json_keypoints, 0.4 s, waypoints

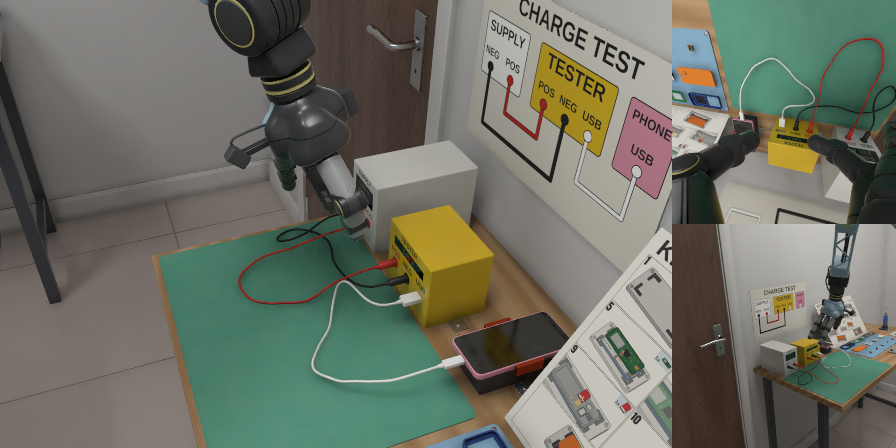R 638 55 196, 30 -13 -95, -15 97 -17, 60, tips 0 -43 167, 30 124 157, 0 41 169, -30 125 157. Camera 480 -601 692, 18 78 -60, 97 -22 0
{"arm": {"points": [602.5, 70.5, 309.5, 644.0, 16.4, 202.9, 632.3, 94.5, 188.9], "thumb": [0.0, -42.8, 167.0], "index": [30.3, 124.4, 156.9], "middle": [0.0, 40.7, 169.0], "ring": [-30.3, 124.7, 157.0]}}

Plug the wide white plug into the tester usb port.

{"done": true}
